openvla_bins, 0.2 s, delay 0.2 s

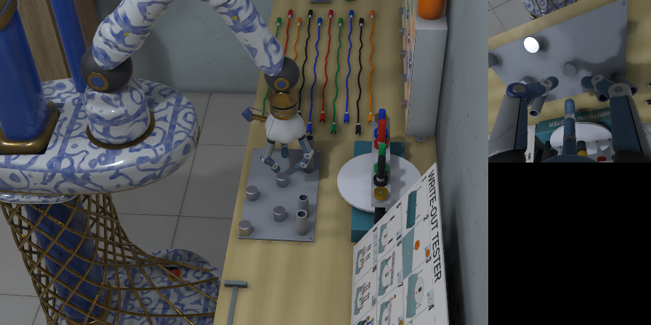R 98 -2 1788, 8 73 68, 81 -44 38, 42, tips 0 -29 146, 25 15 146, -25 14 147. Base. Camera 1302, -7 -73 -68

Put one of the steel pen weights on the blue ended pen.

128 133 133 128 128 128 75 128 128 128 128 128 128 128 128 128 128 128 128
